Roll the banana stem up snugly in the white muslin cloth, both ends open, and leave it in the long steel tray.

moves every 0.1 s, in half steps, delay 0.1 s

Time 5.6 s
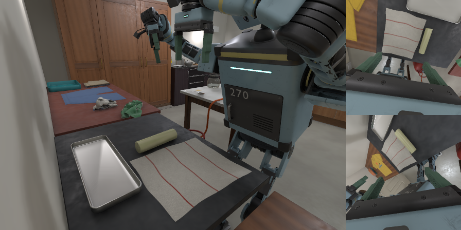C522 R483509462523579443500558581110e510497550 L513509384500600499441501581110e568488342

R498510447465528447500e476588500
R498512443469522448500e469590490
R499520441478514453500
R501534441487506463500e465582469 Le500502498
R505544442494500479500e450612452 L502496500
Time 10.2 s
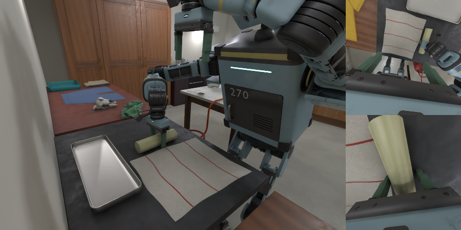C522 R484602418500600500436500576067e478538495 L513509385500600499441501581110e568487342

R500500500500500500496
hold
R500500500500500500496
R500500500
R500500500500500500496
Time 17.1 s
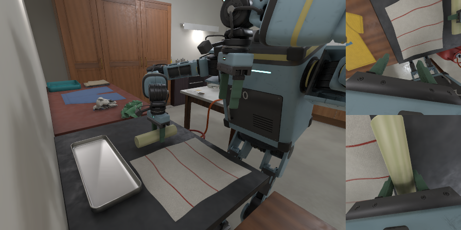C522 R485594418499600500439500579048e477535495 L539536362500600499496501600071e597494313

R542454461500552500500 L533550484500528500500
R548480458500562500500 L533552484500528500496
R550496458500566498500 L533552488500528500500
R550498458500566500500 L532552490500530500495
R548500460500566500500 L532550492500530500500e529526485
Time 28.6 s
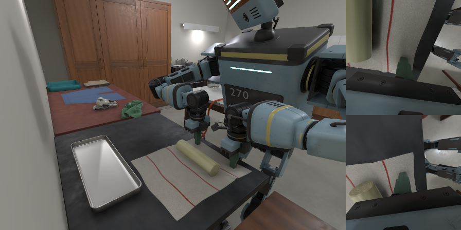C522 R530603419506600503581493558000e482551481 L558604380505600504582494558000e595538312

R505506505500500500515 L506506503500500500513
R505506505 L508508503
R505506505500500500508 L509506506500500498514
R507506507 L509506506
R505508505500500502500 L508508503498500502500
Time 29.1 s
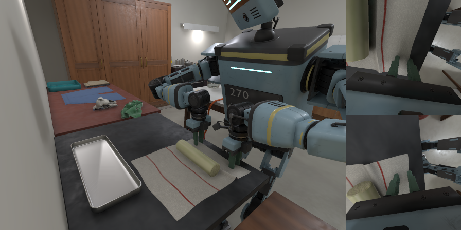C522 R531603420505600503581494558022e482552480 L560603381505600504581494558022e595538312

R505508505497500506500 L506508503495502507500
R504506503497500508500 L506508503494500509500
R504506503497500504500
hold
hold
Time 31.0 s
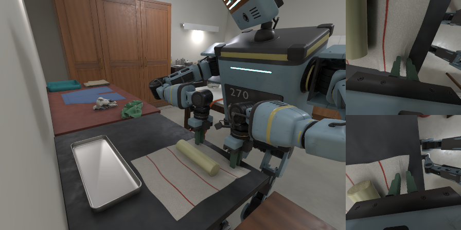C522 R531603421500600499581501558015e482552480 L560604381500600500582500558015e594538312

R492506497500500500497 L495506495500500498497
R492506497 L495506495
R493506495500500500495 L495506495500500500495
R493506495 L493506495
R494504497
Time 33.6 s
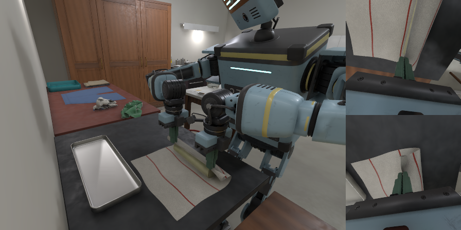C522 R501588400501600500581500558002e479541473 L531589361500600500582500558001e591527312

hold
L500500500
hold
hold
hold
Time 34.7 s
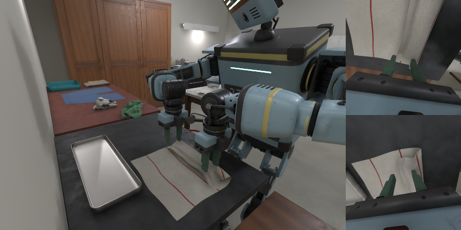C522 R501588400500600500581500558051e479541473 L531589361500600500582500558046e591527312

hold
hold
hold
R501502492 L493502505
R497504481 L483504505
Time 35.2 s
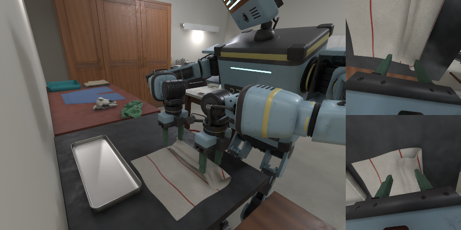C522 R501588400500600500581500558060e479541473 L531589361500600500582500558060e591528312

R479504472 L465504490
R461500466500500500503 L454498473
R461486470500496500500 L458486472500496500500
R473474481500486500508 L469476480500488500510
R498478498500466502500 L491478496500466500500
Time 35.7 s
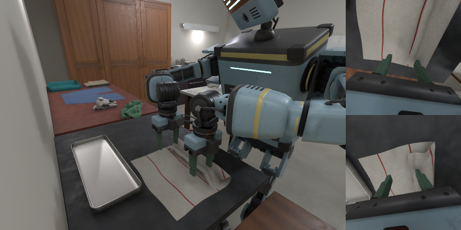C522 R495588393501600500581499559063e479540468 L522588357501600500581499559060e587528315

R520490512500446502507 L506488511500446500513e500492498
R529498518500438500500 L513498517500438500500e502496498
R529500518498436500508 L513500517500436500507e502500498
R528500515498436500500 L513502517500436500500
R528502515500436500507 L512504514500436500508
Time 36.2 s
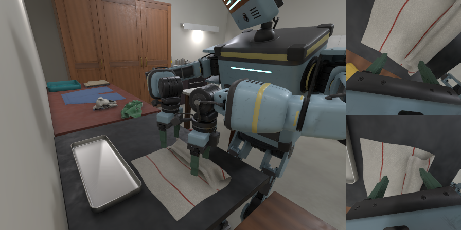C522 R499585395500600500545500589085e479537469 L523585359500600501546500589084e587526315

R528500515500436500500 L512502514500436500500
R528502515500436500507 L512502514500436498507
R526502515500436500500 L511502516500436498500
R528502515500436500509 L511502516500436500508e498500502
R530502516500436500500 L513504517500436500500
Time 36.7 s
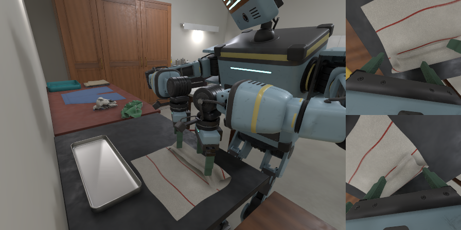C522 R506585399500600500486500599099e478537471 L526586363500600501488499599099e587528315

R528506515500440500500 L514506515500438500503
R520516512500456500500 L510516512500454498500
R513524508500474500500 L505524507500472500500
R506522503500488500500 L501522504500486500500
R502516500 L502516502
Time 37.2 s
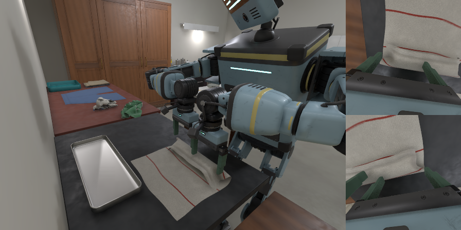C522 R512589402499600500444500583108e478538472 L529589367500600500444500583110e587531315

L500508500
hold
R500508500
hold
R498506500 L498500498
R491506494 L493488495
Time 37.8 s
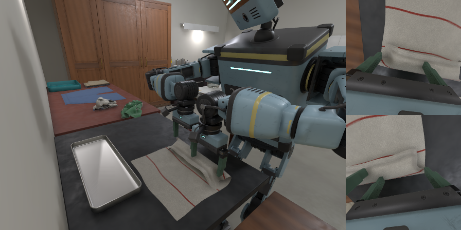C522 R512590402500600499442501582108e478539472 L529591367500600501443499582110e587532315

R482504489 L491476492
R473504483 L504476503
R469506478 L520488514
R469504478 L525506517
R468504478 L520520514
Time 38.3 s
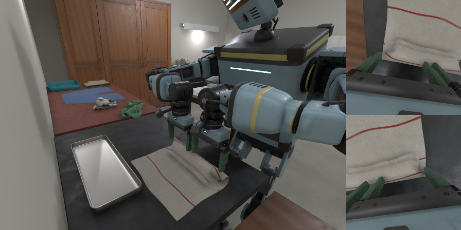C522 R507590398500600499442501582108e478538471 L530587368500600500443499582110e587530315

R466506477 L500522500e500504502
R468506478 L480516486
R471494480 L469506478
R479478484 L469502478
R498476498 L469504478
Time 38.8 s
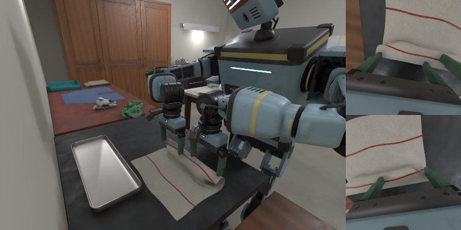C522 R499589393500600500442500582108e479537468 L528591366499600501442499582110e587531315

R518486513 L469504478
R523504518 L469502478
R518518513 L469502478
R500522500 L468504476
R482516487 L468504476
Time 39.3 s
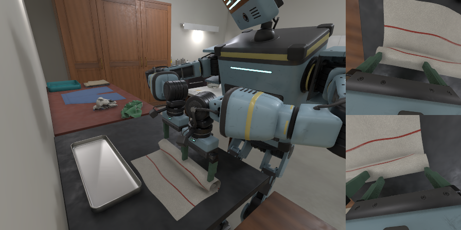C522 R502589395499600500443500582108e479536469 L519591360500600501443499582110e585531317

R471510478 L471492478
R469506478 L478476486
R469508480 L498476500
R469506480 L520488512e508488491
R469506478e501492482 L525506517
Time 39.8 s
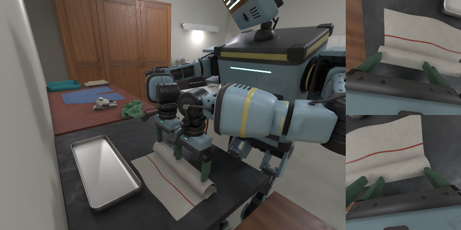C522 R495589390500600499443501582108e479537466 L515587357500600500443500582110e582529318

R469506478 L520518514
R468508478 L500522500
R469510480 L482516487
R480508488 L484510489
hold
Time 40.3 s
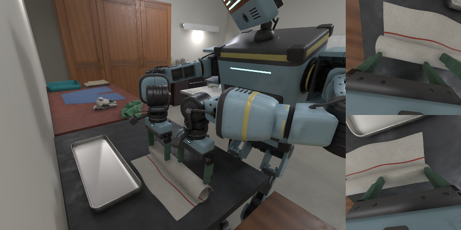C522 R487590384500600499443501582108e480535462 L516591358500600500443499582110e583531318

hold
hold
R489492492 L489504492
R482478487 L479504484
R496476497 L471504480
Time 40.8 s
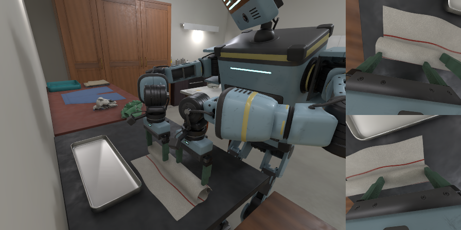C522 R485589383500600500443500582108e480535461 L514591357499600501442499582110e583531318

R519488516 L469504478
R527506521 L468504478
R520520514 L468504478
R500522500 L468506476
R480516486 L466504475e480494519
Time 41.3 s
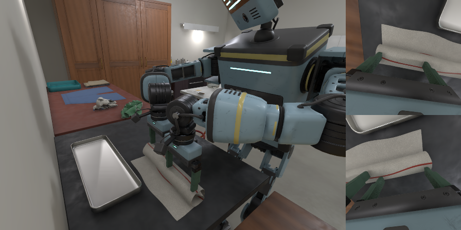C522 R489589386499600500443500582108e480534462 L506591351500600501443499582110e579531321

R469508478 L469492478e483486517
R468508478 L479478480
R468508478 L517476473
R466508477 L553486465
R466508475 L566506459
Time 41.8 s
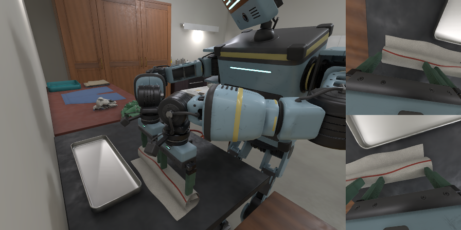C522 R480589380500600499443501582108e481534458 L504587344500600500443500582110e577528323

R466510477 L556520463
R466512477 L520522471
R468510478 L486516477
R469496480 L469508480
R477480483 L466502477
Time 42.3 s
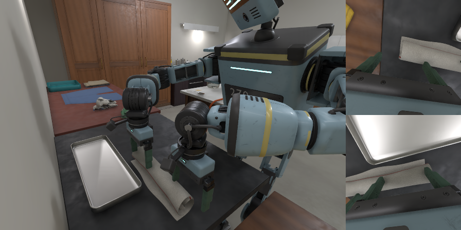C522 R472590374500600499443501582108e484533451 L511591336500600500443500582110e586530315

R498476498 L466502477e474494518
R520484514 L469504480e474494518
R517494515 L480502486e486498512
R505496505 Le495500505
hold
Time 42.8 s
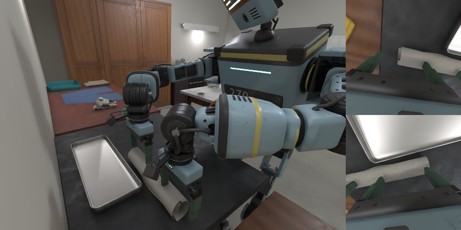C522 R473586375499600500443500582108e483531451 L504591331500600501443499582110e580529319

L500504500
R500498498500502500500
R505488497496510497500
R509478494492524497494
R516482491489540494500
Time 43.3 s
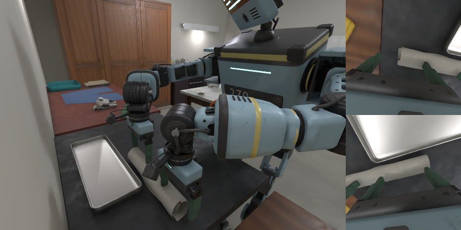C522 R473584374500600498447502585108e483531451 L504591331500600501443499582110e580529319

R520492490485554491493
R521500488483560491500
R521500486483560491494
R521500488483560491500
R519500487483560491495
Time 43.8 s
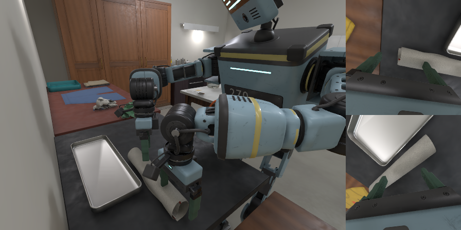C522 R479582370503598481501519598091e481534458 L504591331500600501443499582110e580529319

R517500487483560491500
R519500487481560490495
R519500487481560490500
R519500487483560491494
R517500487483560491500
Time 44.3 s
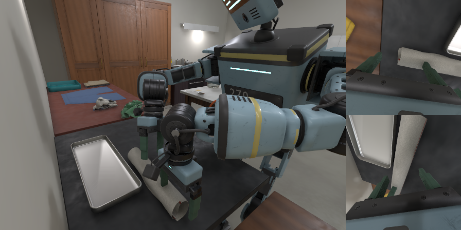C522 R484582367496594466550531581075e480538462 L504591331500600501443499582110e580529319

R515508486483558491500
R509520485489540494500
R505528485494520497500
R500520490
hold
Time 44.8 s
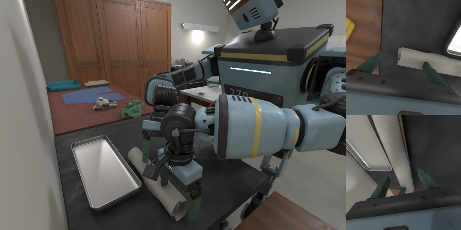C522 R487586364488591459576535554075e482544462 L504591331500600501443499582110e580529319

hold
hold
R496514491
R493530484500500500497
R491542480
R490544480500500500497
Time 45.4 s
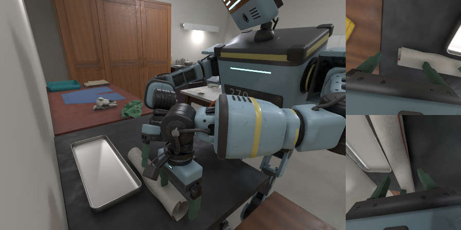C522 R486591361488591459576535555072e484546460 L504591331500600501443499582110e580529319

R493536484
R496522491500500500497
R499510494
R500504498500500500497
R500500500
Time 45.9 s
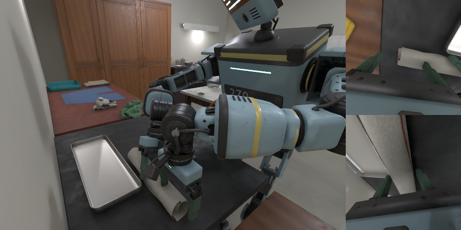C522 R484597358488591460576534555066e485549458 L504591331500600501443499582110e580529319

R500500502500500500497
R498500500
R498500500500500500497
hold
R500500500500500500497
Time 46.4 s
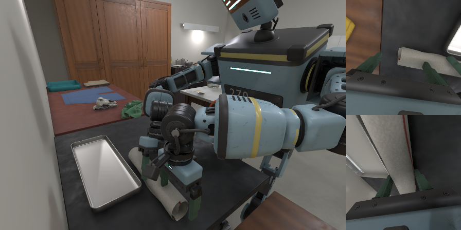C522 R484597358488591460576534555057e485549458 L504591331500600501443499582110e580529319

hold
R500500500500500500497
hold
R500500500500500500497
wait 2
L502484500
R500496500 L510464502
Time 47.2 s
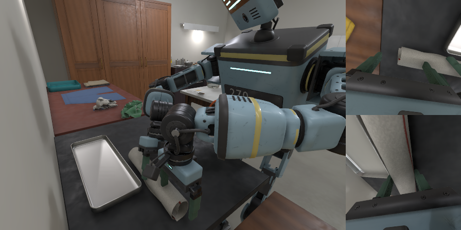C522 R484597358488591459576535554055e485549458 L504591331500600501443499582110e580529319

R500478500 L535452509
R500454500 L567456514
R491428502 L583462513e567478455
R480420509 L588468510e573480459
R448438519497500504500 L589474504e576486461
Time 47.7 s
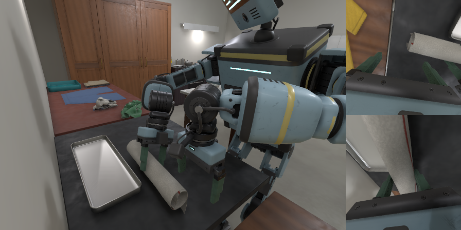C522 R483587359488591460576535554055e484545458 L518579333500600500443500582110e591525312

R417468529497500506500 L592476499
R400490536495500505500 L592478495
R398490534495500507500 L589478494
R400496534495500507500 L576482494
R398496534495500507500 L562486495
